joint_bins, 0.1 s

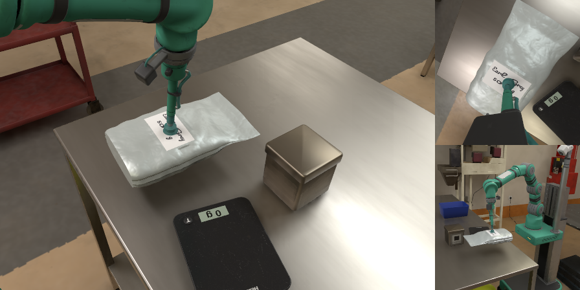R joints -16 16 12 82 -10 79 -49, 595 214 1006, 0 20 -98, 62 -77 -16, 0. Torso joints 505. Camera 317 -328 1543, 43 58 -69, 81 -58 2

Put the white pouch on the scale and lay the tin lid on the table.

132 126 128 131 127 131 109 0 128
